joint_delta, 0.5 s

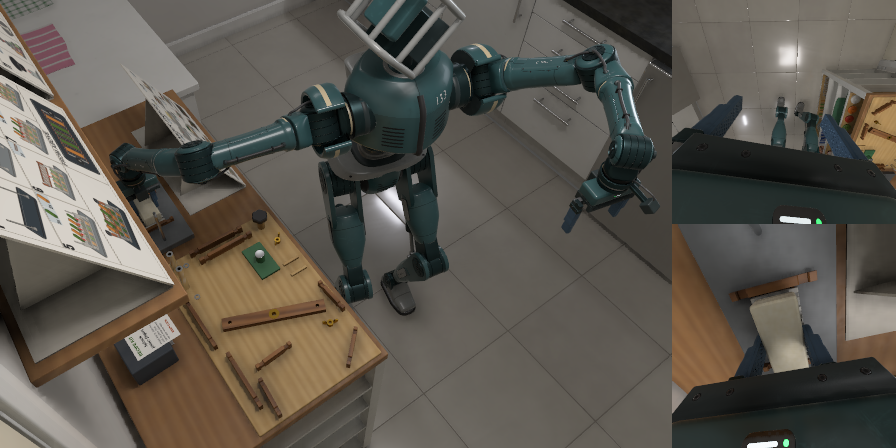R joints 120 79 92 71 73 62 21, -128 -702 55, 0 0 -100, -22 98 0, 49. L joints 129 26 -119 65 124 -97 32, 540 209 391, 0 0 -100, 0 -100 0, 110. Torso joints 406. Base. Camera 1032 -583 1403, -54 22 -81, 37 93 1

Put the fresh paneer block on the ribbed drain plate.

R500497503503497493502515 B500500500
